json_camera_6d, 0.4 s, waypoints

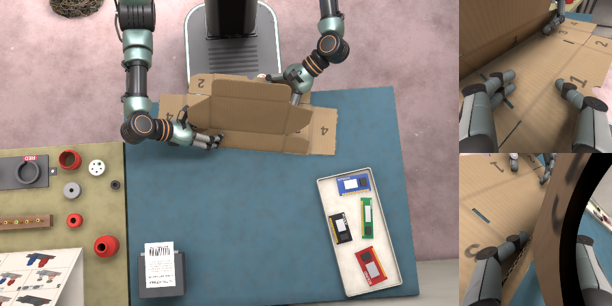R -42 -54 1286, 81 4 58, 44 62 -65, 25, tips 0 -21 145, 12 20 147, -12 21 147. L 117 -143 1317, -70 59 40, -55 -80 23, 64, tips 0 41 146, 12 -40 147, -12 -41 147. Base. Camera 2161, 0 -15 -99
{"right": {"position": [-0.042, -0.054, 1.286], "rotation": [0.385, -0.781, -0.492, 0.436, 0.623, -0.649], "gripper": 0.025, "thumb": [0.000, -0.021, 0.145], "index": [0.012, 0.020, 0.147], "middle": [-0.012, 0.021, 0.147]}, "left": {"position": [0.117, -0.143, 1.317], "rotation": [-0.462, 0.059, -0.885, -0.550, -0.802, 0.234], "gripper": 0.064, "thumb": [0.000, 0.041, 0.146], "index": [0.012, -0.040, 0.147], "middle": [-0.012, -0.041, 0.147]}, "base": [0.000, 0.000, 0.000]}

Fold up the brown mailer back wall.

{"right": {"position": [-0.040, -0.055, 1.292], "rotation": [0.382, -0.777, -0.500, 0.450, 0.629, -0.634], "gripper": 0.010, "thumb": [0.000, -0.021, 0.146], "index": [0.012, 0.010, 0.144], "middle": [-0.012, 0.021, 0.146]}, "left": {"position": [0.117, -0.142, 1.325], "rotation": [-0.467, 0.071, -0.882, -0.546, -0.807, 0.224], "gripper": 0.071, "thumb": [0.000, 0.044, 0.146], "index": [0.012, -0.040, 0.147], "middle": [-0.012, -0.046, 0.147]}, "base": [0.000, 0.000, 0.000]}
